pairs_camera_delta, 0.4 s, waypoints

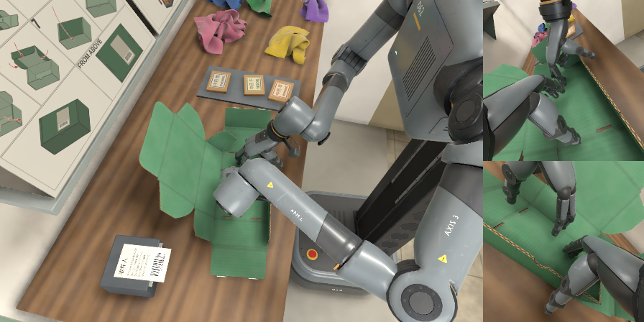R 57 13 936, 15 57 81, -99 4 16, 96, tips 16 -13 122, 29 106 123, 6 104 124, -13 40 66. L -8 93 851, -2 57 82, 8 82 -57, 90, tips 18 4 123, 29 -101 124, 6 -102 125, -17 -97 121. Base. Camera 808, 2 -56 -83

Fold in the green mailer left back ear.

R: position x=+2 y=+6 z=+14 rotation rx=+0.0 ry=+1.4 rz=-1.2 thumb thumb_x=+0 thumb_y=+2 thumb_z=+1 index index_x=+0 index_y=+0 index_z=+0 middle middle_x=+0 middle_y=+8 middle_z=+0 ring ring_x=+0 ring_y=+0 ring_z=+0 | L: position x=+2 y=-5 z=-49 rotation rx=-1.5 ry=-4.0 rz=-12.4 grip=+6 thumb thumb_x=+0 thumb_y=+8 thumb_z=-2 index index_x=+1 index_y=-5 index_z=-1 middle middle_x=+0 middle_y=-5 middle_z=+0 ring ring_x=-1 ring_y=-10 ring_z=+0 | base forward=+0 left=+0 turn_left=+0.0
